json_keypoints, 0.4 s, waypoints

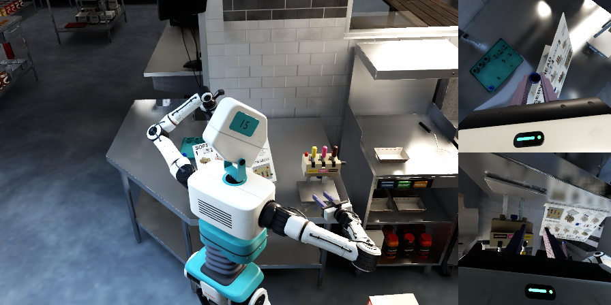R 475 -196 130, 53 83 -17, -84 54 0, 47. L 466 384 322, 41 -2 -91, -7 -100 0, 29. Base. Camera -924 -775 1397, 64 52 -56, 61 -79 -4
{"right": {"points": [411.6, -295.0, 150.7, 503.7, -213.7, 129.9, 447.3, -177.4, 129.8]}, "left": {"points": [417.0, 386.4, 431.4, 464.2, 359.0, 321.8, 467.6, 408.3, 322.0]}, "base": [0.0, 0.0, 0.000]}

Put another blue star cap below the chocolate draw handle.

{"right": {"points": [411.7, -294.9, 150.8, 503.8, -213.6, 130.0, 447.4, -177.4, 129.9]}, "left": {"points": [405.0, 244.0, 436.5, 450.8, 224.4, 326.8, 454.8, 244.3, 326.8]}}
